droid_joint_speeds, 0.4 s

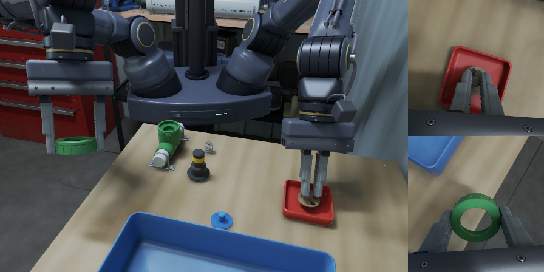R joints 36 52 81 79 -84 83 -160, 613 -236 151, 43 -3 -90, 26 -95 16, 56. L joints 5 42 21 83 -50 44 -151, 631 148 44, 42 -6 -90, -14 -99 0, 11. Torso joints 440. Camera 1014 -87 433, -82 9 -57, 10 99 2

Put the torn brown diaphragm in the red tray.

[0.00, 0.00, 0.00, 0.00, 0.00, 0.00, 0.00, 0.58, 0.00, 0.05, -0.04, 0.03, -0.04, -0.07, 0.04, 1.00, 0.000]
